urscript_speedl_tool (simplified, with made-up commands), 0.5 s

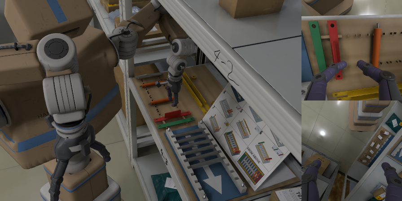R -153 593 451, 0 100 0, 67 0 74, 126, tips 0 -74 146, 0 74 147. L 100 965 1161, -4 99 11, -31 -12 94, 21, tips 0 19 146, 0 -18 147. Base. Camera 1046, 0 64 77, 100 0 0

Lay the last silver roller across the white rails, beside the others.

right: speedl(in_tool([0.000, -0.001, 0.000, 0.00, 0.00, 0.00]), a=5)
right: rq_move(0)
right: set_thumb([0.000, 0.000, 0.000])
right: set_index([0.000, 0.000, 0.000])
left: speedl(in_tool([0.010, 0.276, 0.045, -0.10, 0.00, 0.00]), a=5)
left: rq_move(213)
left: set_thumb([0.000, 0.000, 0.000])
left: set_index([0.000, 0.000, 0.000])
set_base([0.000, 0.000, 0.000])
